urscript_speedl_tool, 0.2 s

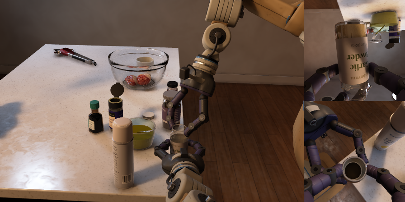R 76 411 713, -36 86 -37, -72 1 70, 29, tips 0 -23 145, 0 23 146. L 73 453 705, 0 15 99, -100 0 0, 37, tips 0 26 145, 0 -28 146. Camera 581, 1 43 90, 100 -1 0

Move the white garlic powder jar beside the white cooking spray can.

speedl(in_tool([0.000, 0.000, 0.000, 0.00, 0.00, 0.00]), a=5) # right
rq_move(224) # right
set_thumb([0.000, -0.120, 0.060]) # right
set_index([0.000, 0.175, 0.107]) # right
speedl(in_tool([0.000, 0.000, 0.000, 0.00, 0.00, 0.00]), a=5) # left
rq_move(210) # left
set_thumb([0.000, 0.000, 0.000]) # left
set_index([0.000, 0.000, 0.000]) # left
